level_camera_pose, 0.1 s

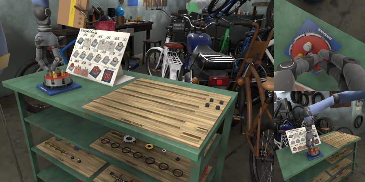R -437 291 1053, -1 100 1, -98 -1 19, 0, tips 0 -12 176, 15 9 177, -15 8 177. Base. Camera 403, 0 37 93, 100 0 0
R391573513499600501402499519000t500500500i500500500m500500500 B500500500

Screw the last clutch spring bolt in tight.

R391574513500600501420499559000t500508497i500496499m500494498
